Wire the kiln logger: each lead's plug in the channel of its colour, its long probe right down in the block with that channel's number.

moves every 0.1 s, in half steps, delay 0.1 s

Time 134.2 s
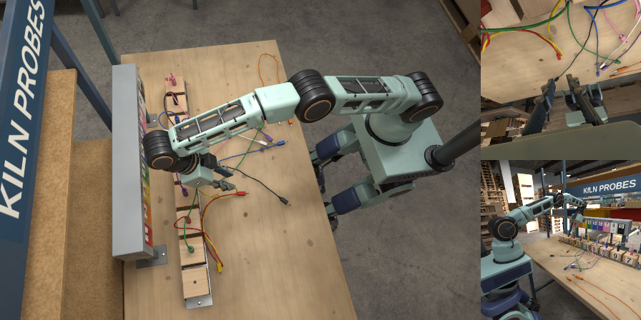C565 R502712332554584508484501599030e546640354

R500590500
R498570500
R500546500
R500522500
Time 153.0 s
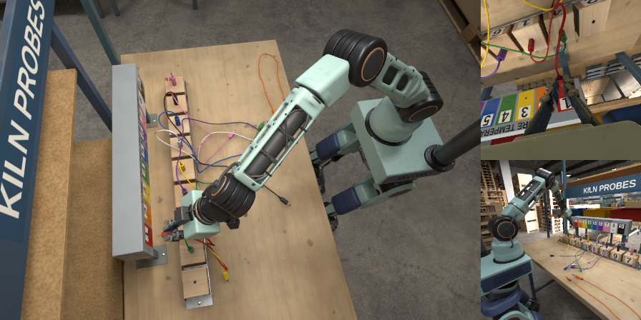C565 R466697291445583491516500401012e562610357

hold
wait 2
R498500500
R494500500
R488500498
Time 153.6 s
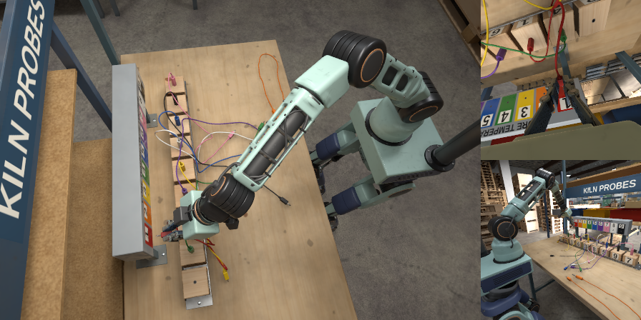C565 R466697291445583491516500401012e562610357

R484498498
R484500498
R484500498
R488500496
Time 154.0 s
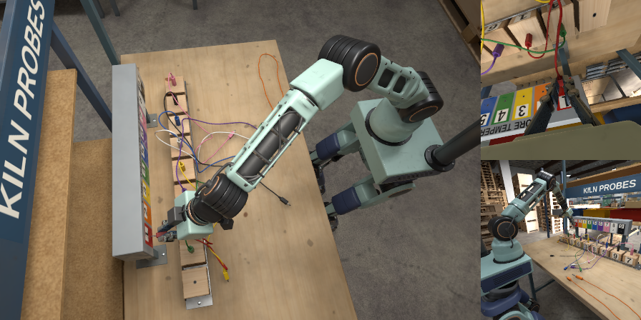C565 R463697290445583491516500401012e560613356

R490498498500500502500
hold
hold
R480502499
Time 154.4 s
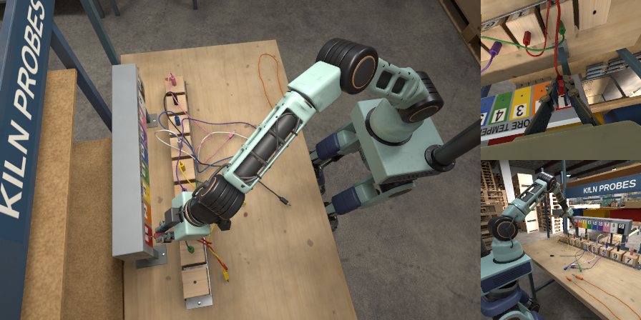C565 R461697290445583491516500401012e559614356

R468504497
R468504497
R472506497
hold
